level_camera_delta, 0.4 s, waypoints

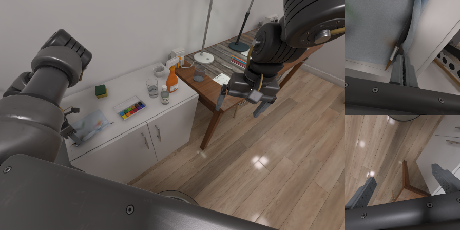R 212 331 275, 0 100 0, -97 0 24, 110. L -467 592 291, 17 97 -20, 78 -26 -57, 2. Base. Camera 618, 0 79 61, 100 0 0

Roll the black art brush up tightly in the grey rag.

R500500500 L482497513490516485501 B500500500
